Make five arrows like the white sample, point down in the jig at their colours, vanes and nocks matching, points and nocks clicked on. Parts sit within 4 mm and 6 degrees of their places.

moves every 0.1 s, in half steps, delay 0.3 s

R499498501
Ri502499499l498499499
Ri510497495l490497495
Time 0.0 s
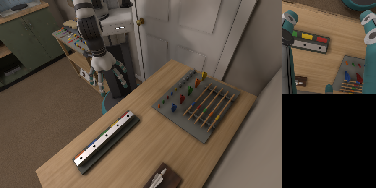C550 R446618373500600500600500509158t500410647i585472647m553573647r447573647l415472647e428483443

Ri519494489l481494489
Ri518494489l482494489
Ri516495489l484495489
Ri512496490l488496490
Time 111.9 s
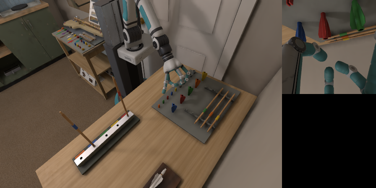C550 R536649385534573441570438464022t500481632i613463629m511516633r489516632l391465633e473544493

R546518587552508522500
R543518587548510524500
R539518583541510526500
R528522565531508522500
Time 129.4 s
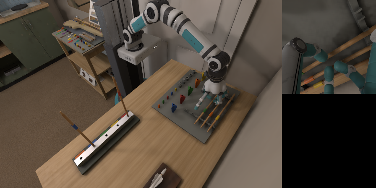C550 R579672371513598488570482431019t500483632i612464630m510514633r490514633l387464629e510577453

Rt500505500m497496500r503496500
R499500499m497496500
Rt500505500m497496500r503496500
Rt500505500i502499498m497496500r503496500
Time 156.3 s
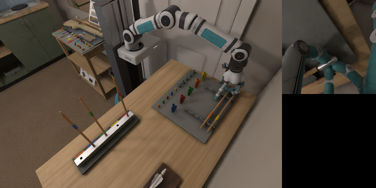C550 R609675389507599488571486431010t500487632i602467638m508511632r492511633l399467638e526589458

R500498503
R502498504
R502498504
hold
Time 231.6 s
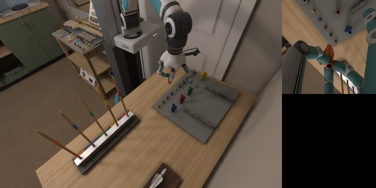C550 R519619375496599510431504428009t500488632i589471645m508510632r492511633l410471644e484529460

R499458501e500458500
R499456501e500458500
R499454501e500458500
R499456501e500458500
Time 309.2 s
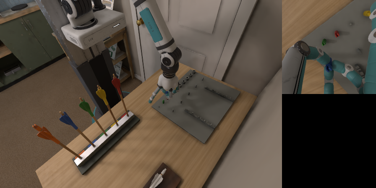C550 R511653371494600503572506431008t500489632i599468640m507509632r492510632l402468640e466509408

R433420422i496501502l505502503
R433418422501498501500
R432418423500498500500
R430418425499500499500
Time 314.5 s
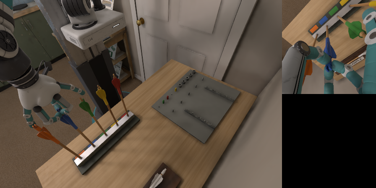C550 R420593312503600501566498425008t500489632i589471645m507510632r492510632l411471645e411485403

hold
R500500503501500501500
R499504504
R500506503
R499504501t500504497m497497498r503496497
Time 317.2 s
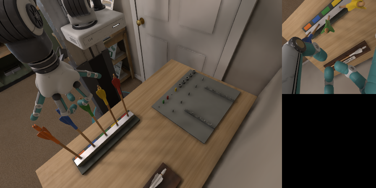C550 R442587315497600500571502429021t500481633i613464629m510515633r489515632l389464631e420484405

R596568540
R591572546500498497500
R584576553500498497500
R577578558501498499500
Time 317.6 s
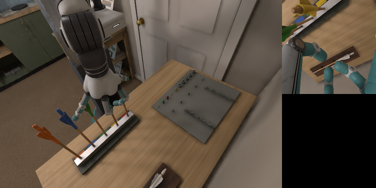C550 R465601322495600499574503432021t500481633i613464629m510515633r488515632l389464631e431489403

R570580565
R565580568503500500500
R560580574503502500500
R554580578
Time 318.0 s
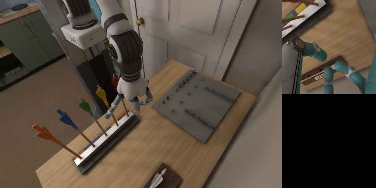C550 R482618334495600500574504433022t500481633i613464629m510515633r488515632l389464631e441494402

R551580581501502499500
R550578582500502497500
R550578585500502497500
R549576584500502494500
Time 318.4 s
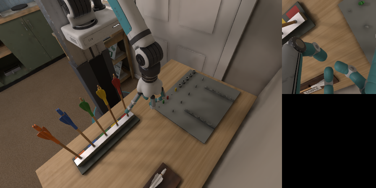C550 R495636351495600502573505432022t500481633i613464629m510515633r488515632l389464631e452500403

R544576580500502494500
R537574573498502493500
R526566555
R515556537498502496500
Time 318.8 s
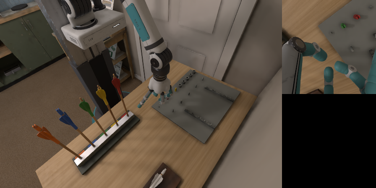C550 R506653369497600501572503431022t500481633i613464629m510515633r488515632l389464631e463508407

R507540517
R499524504
R497508500
R497500500
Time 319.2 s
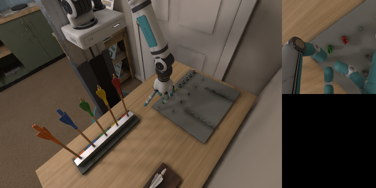C550 R510666377499600500572501430022t500481633i613464629m511515633r488515632l389464631e470515408

hold
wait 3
R496498496
hold
hold
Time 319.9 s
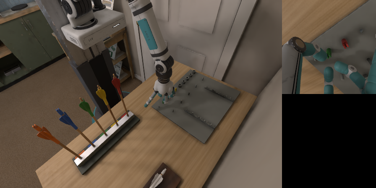C550 R510667377500600500572500430022t500481633i613464629m510515633r488515632l389464631e470516408

hold
R497506500
R497512500
R499522499
R500528500
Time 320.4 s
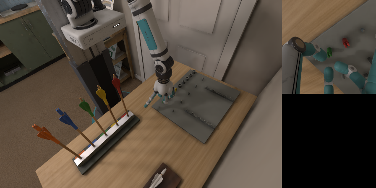C550 R510668377500600500572500430022t500481633i613464629m510515633r488515632l389464631e470517407

R500530500
R497526500
R497518500
R497508500t500502500m499498500r501499500l498499498
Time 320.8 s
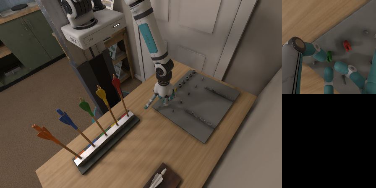C550 R510673377499600500572500430022t500481633i613464629m510515633r488515632l389464631e472521406

R499502499t500505500m497496500r503497500
R497502500m497496500
Rt500505500m497496500r503496500
Rt500505500m497496500r503496500
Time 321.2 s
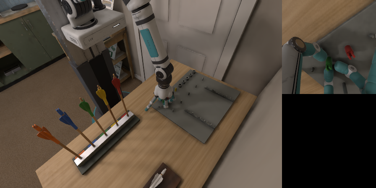C550 R510677377499600500572500430020t500482633i613464629m510514633r489515632l389464631e473524405

Rt500505500m497496500r503496500
Rt500501500m500499500r501500500
R497496500t500502498i499500501m498498497r501498498l499500499
R497490500t500504496i495501504m497496495r503496496l502501502
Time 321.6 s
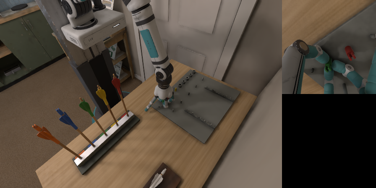C550 R510677377500600500572500430010t500488633i613464629m507510633r492511633l389464631e473524405

R497480497t500506494i494502505m496495494r503495495l506502505
R494462489i494502505m497495496l507502506
R487444478501500501500t500506496i494502505r504495497l507502506
R475426462503500503500i494502505l506502505
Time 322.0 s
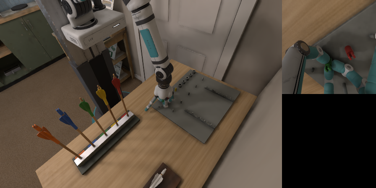C550 R510676377499600500572500430008t500488633i610464631m507509632r492510633l390465632e472522406

R467412447504500504500i494502504m496496497
R461404436504502504500i494502504r503495496l503501502
R456400432502502504500i494502504
R453398429i493502504
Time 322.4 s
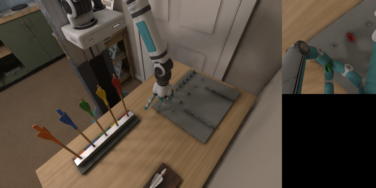C550 R507663371498600501572502430007t500489632i603466637m507509632r493510633l398467638e465512405

R452398431500500503500i493502504
R451398432i493502504
R451398435500502500500i494502503
R448398438499502499500
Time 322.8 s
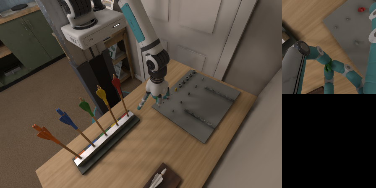C550 R498641356497600502571504430007t500489632i596469641m506509632r493510633l403469642e453501404

R445398438496500499500
R439400443496500499500
R432402450496502499500
R422406458
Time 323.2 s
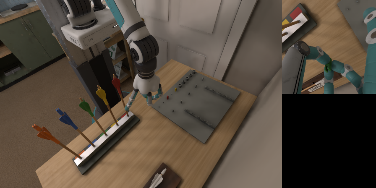C550 R487620342497600502570503429007t500489632i590471645m506509632r493510632l403469642e441492406

R411412464499502501500
R402420472499504501500
R397426478
R390440482501500499500
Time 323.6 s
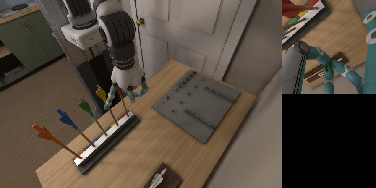C550 R472599331498600499570501429007t500489632i589471645m506509632r493510632l403469642e430484410

R387460485
R397484486503498500500
R417502491501496499500
R446512495500494500500
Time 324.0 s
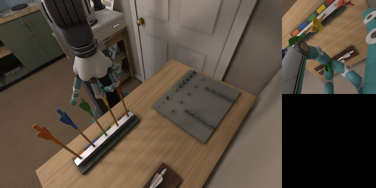C550 R449585326499600499569500428007t500489632i589471645m506509632r493510632l403469642e419479415

R470514498
R489510501m498496497r504495495l497499498
hold
hold
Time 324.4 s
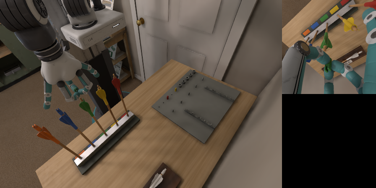C550 R434585324500600500571500430007t500489632i589471645m506509632r493510632l403469642e415479414

hold
hold
hold
R499498504
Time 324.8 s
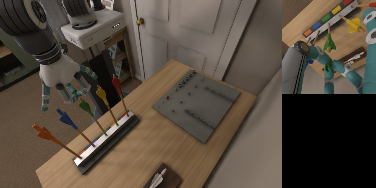C550 R433586324500600500571500430007t500489632i589471645m507509632r493510632l401468641e415479413

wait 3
R498502506
R498508509
R498512511499500501500
R499512510497500503500
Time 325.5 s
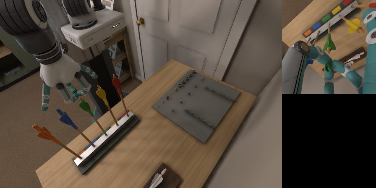C550 R433587324500600500571500430007t500489632i589471645m507509632r493510632l401468641e415479414

R499510507
R500508500
R500506497
R498506496
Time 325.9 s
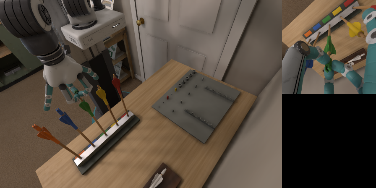C550 R433589326498600499571501430007t500489632i589471645m507509632r493510632l401468641e416478414

R499508499
R499510501
R499510504
R499508504
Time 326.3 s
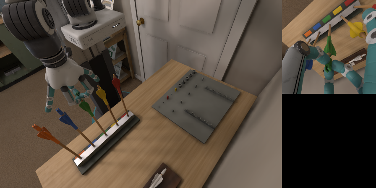C550 R433591325498600499571501430007t500489632i589471645m507509632r493510632l401468641e416479413

R497506503
R499506501
hold
hold
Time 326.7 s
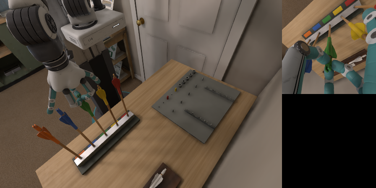C550 R434594325498600499571501430007t500489632i589471645m507509632r493510632l401468641e416480412

Rm497497498r502495497
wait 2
R497496503
R497494503
R499492501
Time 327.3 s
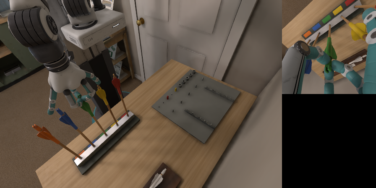C550 R434594325498600499571501430007t500489632i589471645m507509632r493510632l401468641e416480412

R499490501499500501500
R499490501
hold
hold
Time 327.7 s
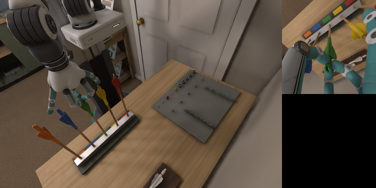C550 R433593325498600499571501430007t500489632i589471645m507509633r492510632l401468641e416480412

hold
R500502503
R499506504
R497508503501500499500
R499506501t500504497m497497498r503496497
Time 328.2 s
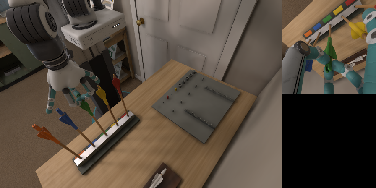C550 R434593325497600499571501430007t500489632i589471645m507509633r492510632l401468641e416479412

R499502501t500502499m499499499r501499499l499500500
Rt500499500m501500500r500501500
Rm501501500
Rt500499500m501501500r499501500
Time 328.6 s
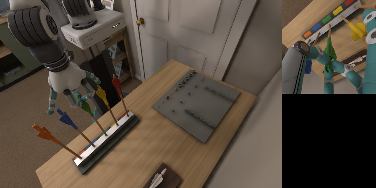C550 R434594325498600499571501430007t500488632i589471645m506509633r493510632l401468641e416480412

Rt500499500m501501500l501500501
Rt500497500m502503500r498502500l500500501
Rt500494500i508497496m503505500r497504500l496498497
Rt500495500i513496492m503504500l493497495
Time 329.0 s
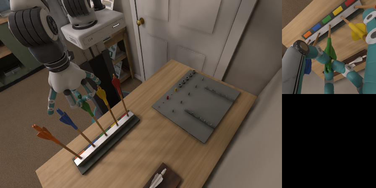C550 R434594325498600499571501430011t500487633i589471645m508510633r492511632l401468640e416480412

Rt500497500i513496492r499502500l491497493
Ri513496491l494498495
R499490501i509497493l495498495
R499480501i508498494l495498495
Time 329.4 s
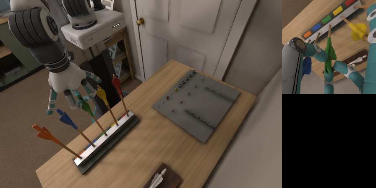C550 R434594325498600499571501430020t500482633i599468639m510514633r489515632l396466637e416480411

R500466503i506498496l494498495
R506456502m500501500
R529456507501496501500i503499498
R553468512500494503500r500501500
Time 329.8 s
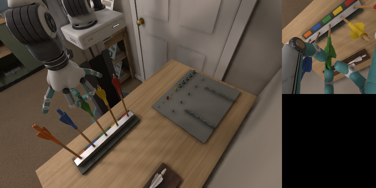C550 R434591325498600499571501430021t500482632i610465632m511515633r489515632l390464631e416479413

R581492521502492504500
R604514528502492504500
R614532534502492504500
R614542540503494503500
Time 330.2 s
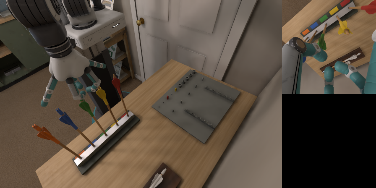C550 R445585328496600500574503433021t500482632i613464630m511515633r489515632l387463629e419478416

R609550546503496503500
R602556551
R594564557503498500500
R586570563504500501500
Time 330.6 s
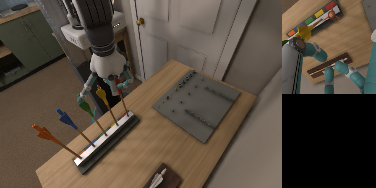C550 R469593336492600501577507436022t500482632i612464630m511515633r489516632l387463629e430482413

R579576568504502501500
R574578571504502501500
R568580574
R567580575501502499500
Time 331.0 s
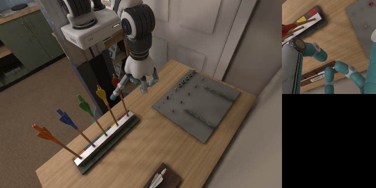C550 R489609349491599504577510436022t500482632i612464630m511515633r489516632l387463629e442488412

R567580575501504499500
R567578575499504499500
R565578577498504496500
R566578580497504495500
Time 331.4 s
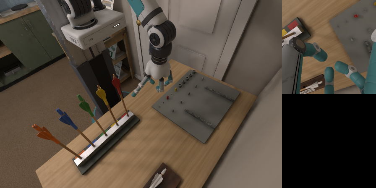C550 R504627365490599505575511435022t500482632i612464630m511515633r489516632l387463629e455495412

R563578580497504492500
R563576580495504490500
R558574576495504490500
R552572571497502489500
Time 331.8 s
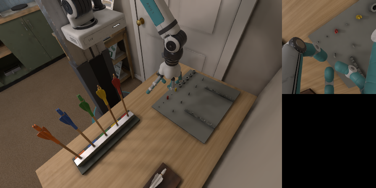C550 R519644382492600503574508433022t500482632i612464630m511515633r489516632l387463629e467504416

R537568554498502490500
R522558536498502493500
R511542518
R502526504
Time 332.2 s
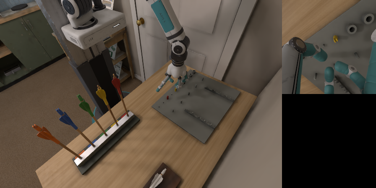C550 R531660397498600500572502431022t500482632i612464630m511515633r489516632l387463629e478515422

R497510500
hold
hold
hold
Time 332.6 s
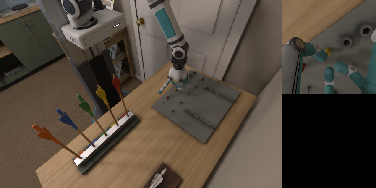C550 R532667399500600500572500430022t500482632i612464630m511515633r489516632l387463629e481519422

hold
hold
R497498497
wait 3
R497504500
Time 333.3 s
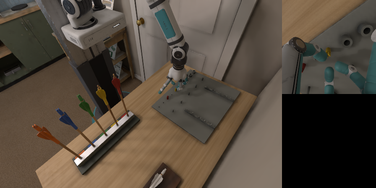C550 R532667399500600500572500430022t500482632i612464630m511515633r489516632l387463629e480519422

R496512499
R497522497
R497528497
R496530499501502499500
R497526500
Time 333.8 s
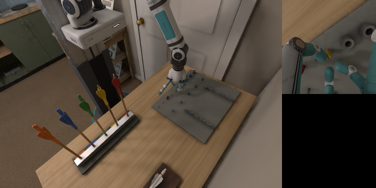C550 R532670399500600500572500430022t500482632i612464630m511515633r489516632l387463629e481522422

R497518500
R497510500t500502500m499498500r500498500
Rt500505500m497496500r502496500
R497500500m497496500
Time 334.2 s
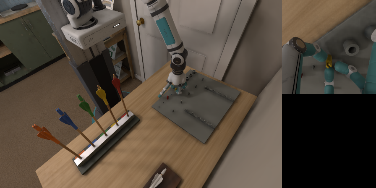C550 R532676399500600501571500430022t500482632i612464630m511515633r489516632l387463629e483526420

Rt500505500m497496500r503496500
Rt500505500m497495500r503496500
Rt500505500r503496500
Rt500501500m500499500r501500500
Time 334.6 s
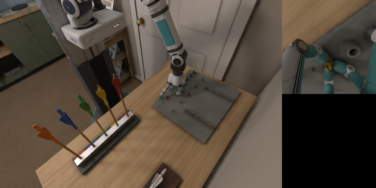C550 R532677399500600501571500430013t500486632i612464630m508512633r491512633l387463629e483527420

Rt500502497m499498497r501498497
R497492500t500504495i497501503m497496495r503497496l503501503
R496480499t500506495i494502506m496495495r503495496l506502505
R488460489499498501500i492502507l506502506
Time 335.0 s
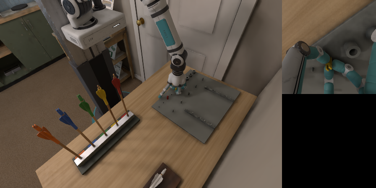C550 R532677399500600501571500430009t500488633i612464630m508510634r492511633l387463629e483527420

R480442477500496503500i493502506l506502505
R465426461503496505500i494502505m497496497l506502505
R452416449503494508500i495502504l506502505
R438410440503492511500l506502504
